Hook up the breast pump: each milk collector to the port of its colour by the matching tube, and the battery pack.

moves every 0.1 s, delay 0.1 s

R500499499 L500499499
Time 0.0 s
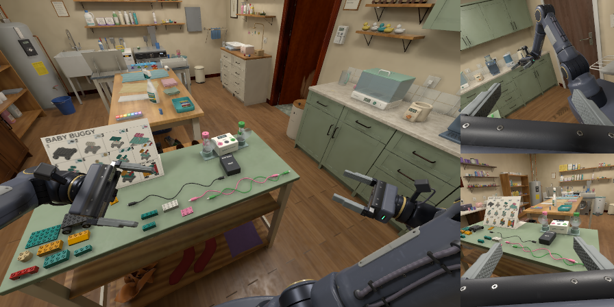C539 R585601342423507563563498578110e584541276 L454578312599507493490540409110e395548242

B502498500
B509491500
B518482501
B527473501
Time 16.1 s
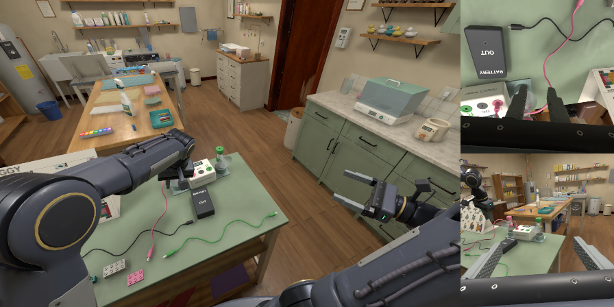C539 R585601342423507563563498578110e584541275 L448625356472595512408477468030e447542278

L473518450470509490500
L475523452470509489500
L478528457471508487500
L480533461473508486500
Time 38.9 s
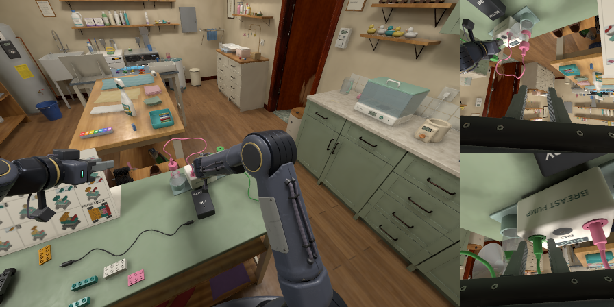C539 R477646406497569572400501494030e521555322 L414583344517556581402500521030e422534221

R502477478
R501471479
R502462481
R505457483499500499500
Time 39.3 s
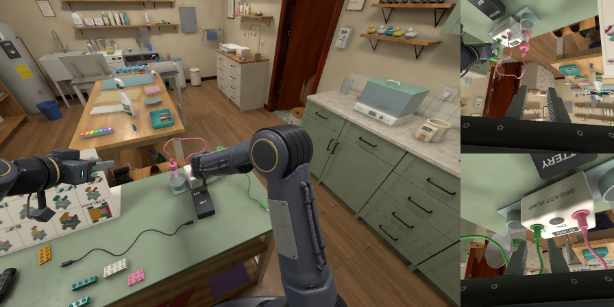C539 R477636397496569572400501494030e525548315 L414582344518556581402500521030e422534221

R517466482494499494500
R531479480488497487500
R538491479482495482500
R539497478478493480500
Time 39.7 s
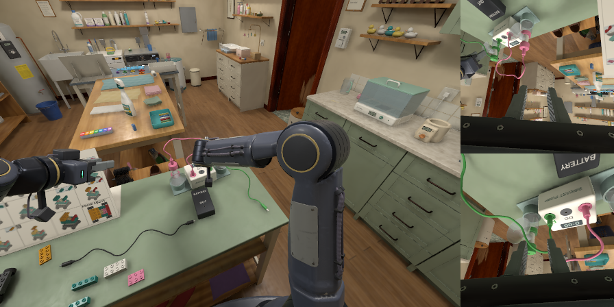C539 R486623390504577564401513490030e536542308 L414582344518556581402500521030e421534222

R539501477476492480500
R542503476474492480500
R542506476474492482500
R544509475473491484500
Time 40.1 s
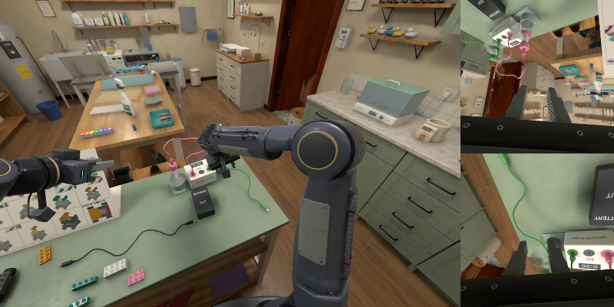C539 R502624380522591535410533471030e543542309 L414582344518556581402500521030e421534222

R544512474472491486500
R544515474470491487500e507512517
R541520476470491489500
R539524477470491491500
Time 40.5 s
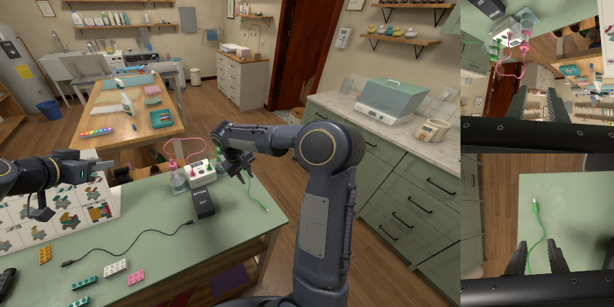C539 R520629369538592501423532445030e546545313 L414582344517556581402500521030e421534222

R535528478470492492500
R530530481472493494500
R523531485476494496500
R518530488482496498500
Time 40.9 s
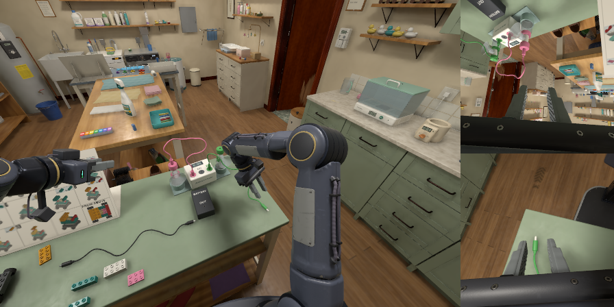C539 R534641361549581469433512426030e546553323 L414582344517556581402500521030e421534221

R512526492489498499500
R508521494493499499500
R505512497
R502503499499500500500
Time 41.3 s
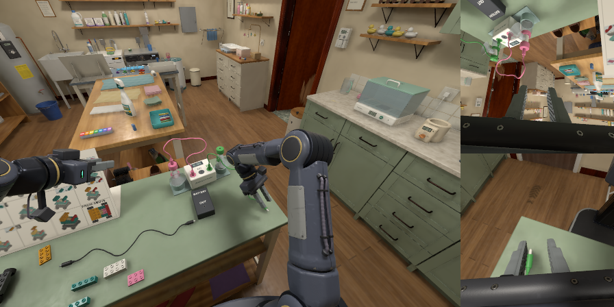C539 R539652358552574457436500423030e545561331 L414582344517556581402500521030e421534221

hold
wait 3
R499499499
hold
hold
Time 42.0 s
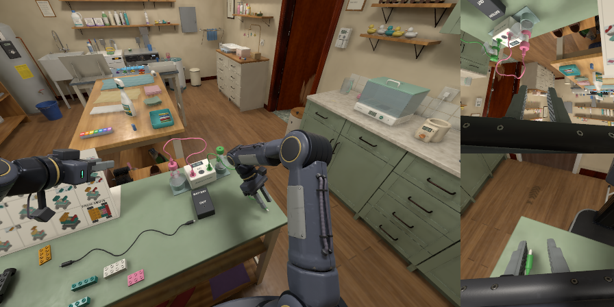C539 R539652358551574457436500423030e545562331 L414582344517556581402500521030e421534221

R500499499
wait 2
R500506505501503501500
R500513511503507502500
R501518514503509503500
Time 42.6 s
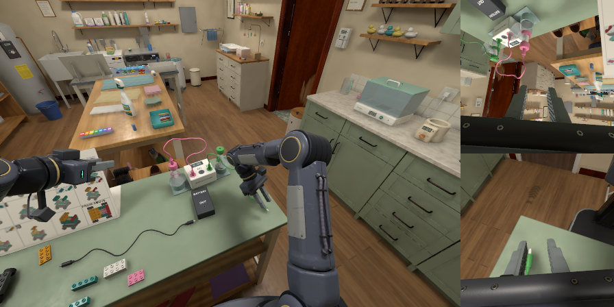C539 R538653359550575457435500424030e545563332 L414582344517556581402500521030e421534221

R501518513503509504500
R501517509502506503500
R502515504502504501500
R501513501
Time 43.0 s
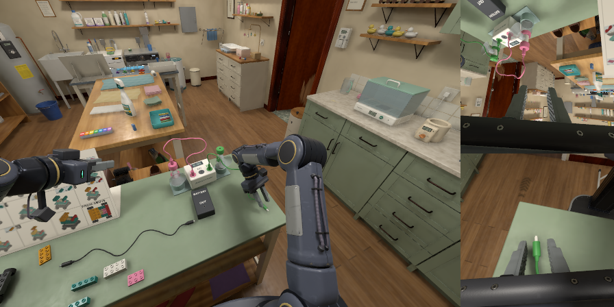C539 R539661364542578454426500433030e546569336 L414582344517556581402500521030e421534221

R501511499
R501508499
R501505499
hold
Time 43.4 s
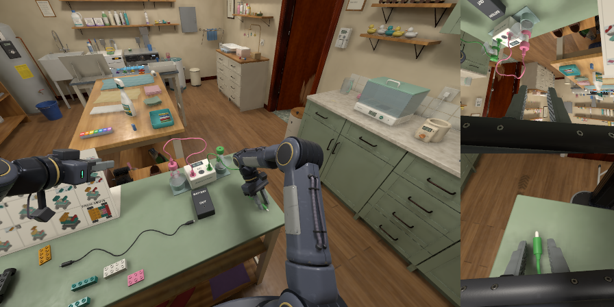C539 R539666365541579454425501434030e546571338 L414582344517556581402500521030e421534221

R500500499
R500500499500500501470
hold
R500499499500500500500
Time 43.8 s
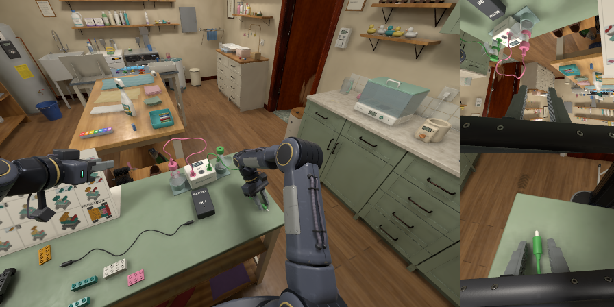C539 R539666365540579454425500434030e546572338 L414582344517556581402500521030e421534221

R500499499
hold
hold
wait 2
R496488498
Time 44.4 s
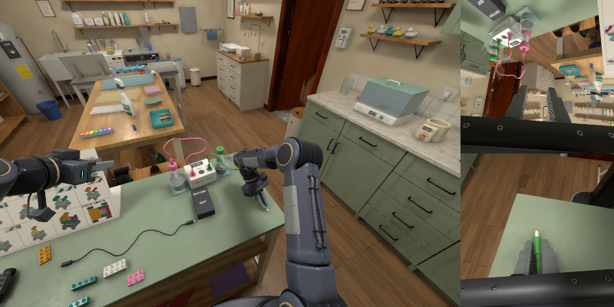C539 R539666365541579454425500434012e546572338 L414582344517556581402500521030e421534221

R491475497
R485463497e499485491
R481456498
R478452501
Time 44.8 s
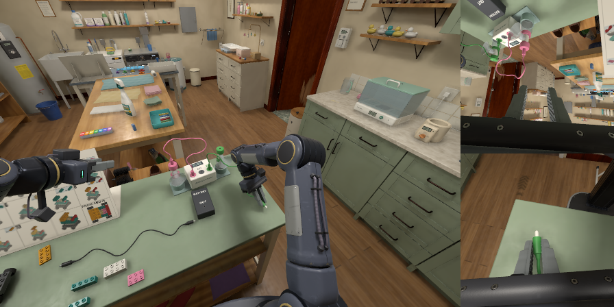C539 R535658364541579454425500434012e545567335 L414583344517556581402500521030e421534221

R476453503501500501500
R473457507506500504500
R470458512512501508500
R468463517517501511500
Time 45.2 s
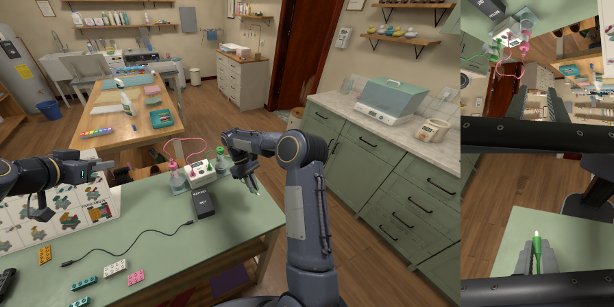C539 R525638366538582458425501434012e543560330 L414583344517556581402500521030e421534221

R465467523521501514500
R463472530523502516500
R464476534524502516500
R466482536524502517500
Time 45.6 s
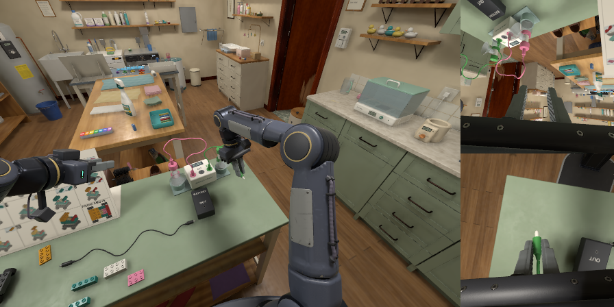C539 R510623376520596483423505436012e543553323 L414583344517556581402500521030e421534221

R467486539524502518500
R470490542524501518500
R474494543524501518500
R480498542524502518500
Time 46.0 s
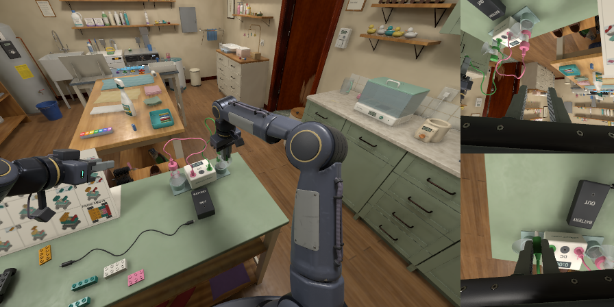C539 R495617393496598517420507440012e545550320 L414583344517556581402500521030e421534221

R485500542523502518500
R491502541521501518500
R495504538519501516500
R501504530515501512500
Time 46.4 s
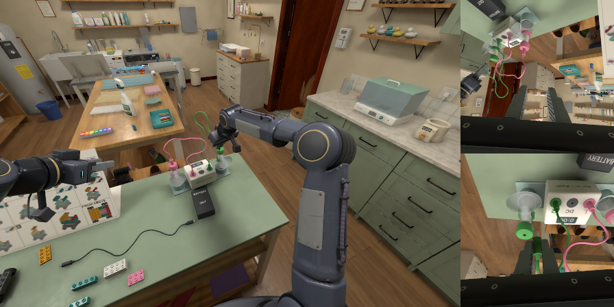C539 R488617411472583547417504444012e549551321 L414583344517556581402500521030e421534221

R504504523510500508500
R504503513505500505500
hold
hold
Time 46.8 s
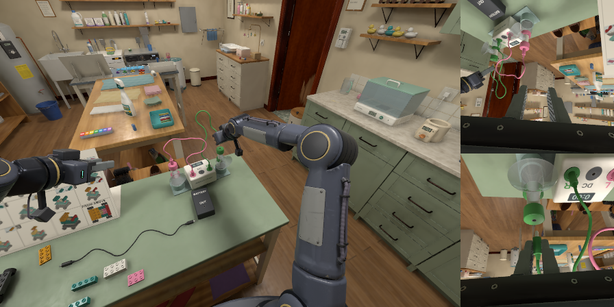C539 R488618421462571560416501445012e552554323 L414583344517556581402500521030e421534221

hold
hold
hold
R501501499
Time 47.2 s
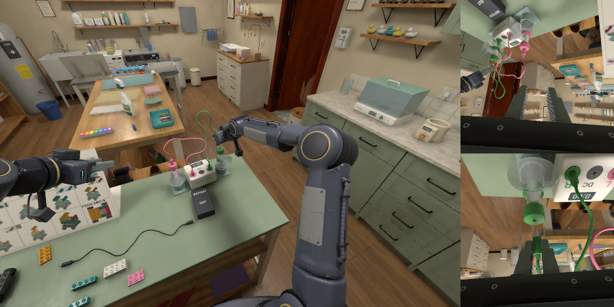C539 R488618421462571560416501445012e552554324 L414583344517556581402500521030e421534221

R501503499
R502504499
R502504499501500501500
R502504499
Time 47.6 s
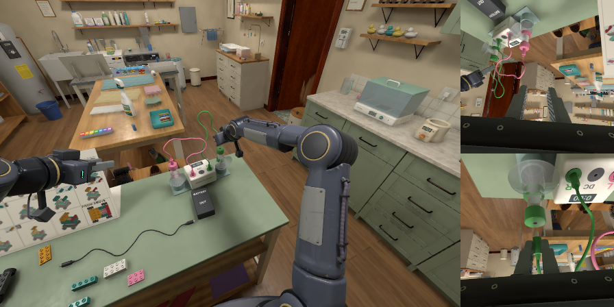C539 R489620421462570560416501445012e552554324 L414583344517556581402500521030e421534221

R501504499
R501504500
R500504499
R500504499
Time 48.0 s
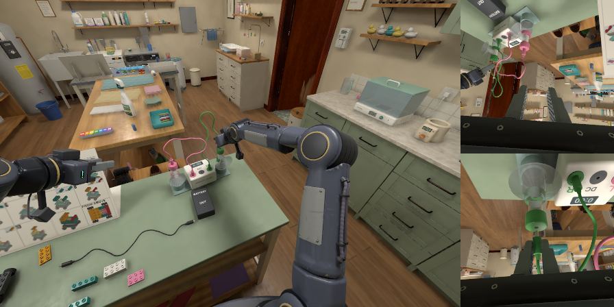C539 R489622422461570560416501445012e553555324 L414583344517556581402500521030e421534221

R500505499
R501505499
R501504499
R501505499
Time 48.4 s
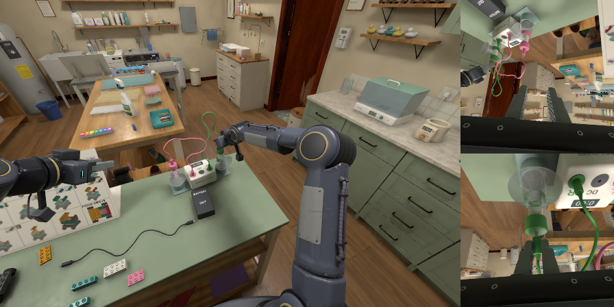C539 R489624422461570560416501445012e552555325 L414583344517556581402500521030e421534221

R500507499
R501509499
R501509499e501505504
R501510498e501505504
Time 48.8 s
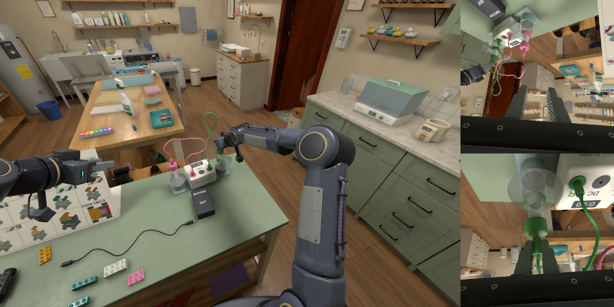C539 R489625422461569561416501445012e552556326 L414583344517556581402500521030e421534222

R501512498
R501514499
R501514499
L501499499
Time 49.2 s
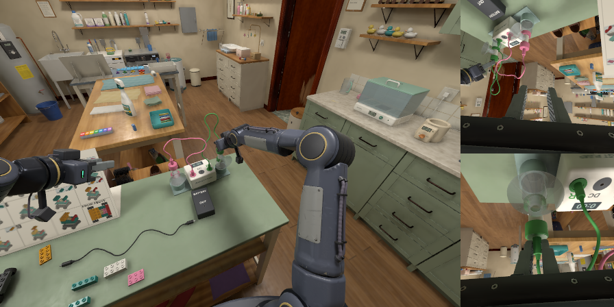C539 R489626422460568561416501445012e553556326 L413583344517556581402500521030e421534222

hold
R501509499
R501507499
R501504499
R501502499
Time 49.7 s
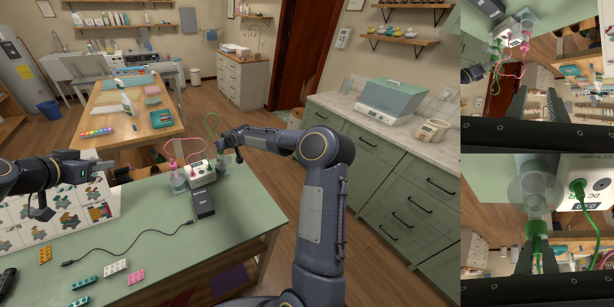C539 R489626422461568561416501445012e553556326 L414583344517556581402500521030e421534222

R501500499
R501499499
hold
hold
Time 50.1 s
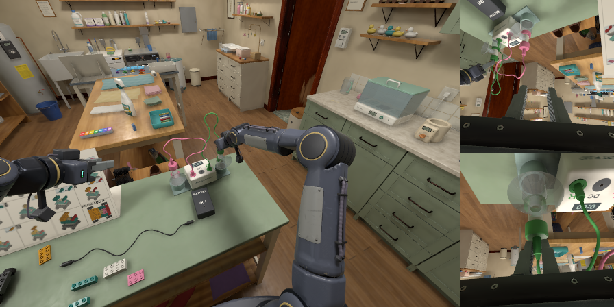C539 R489626422461570560416501445012e553556326 L414582344517556581402500521030e421534221

hold
L508494500497497494500
R500500499500500500518 L516490500493493486500
L521491500487488477500
R501499498 L522495499483485471500
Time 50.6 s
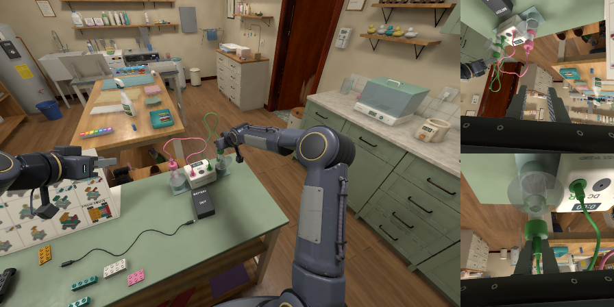C539 R489626422461570560416501445012e553556326 L417580344519558579402511516030e421534221

R505493491 L523500499480482468500
R510486484 L524504499479480468500
R512476482 L526508499477479469500
R511470482 L526512498477478471500
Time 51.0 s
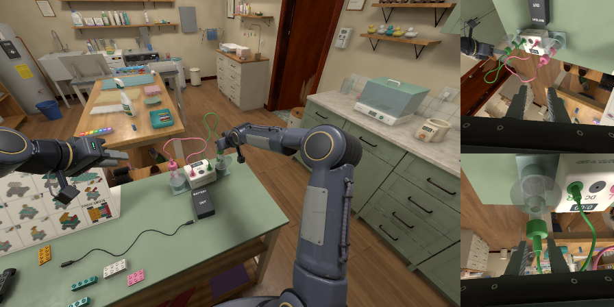C539 R491624418461570560416501445030e555553322 L427580344529568567417553482030e418535226

R510461484 L527519499475477472500
R512455485 L527526498474477474500
R525462485 L526534499473476475500
R539477483 L525541498473475477500
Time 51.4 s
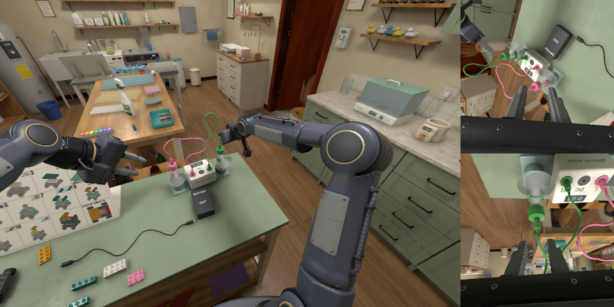C539 R496608412461570560416501445030e560547313 L438588344539576552455565438030e414536235

R549488483 L523547498473475480500
R549494484 L520549498476478483500
R548496484 L516552498477480486500
R545498484 L513552498479482488500
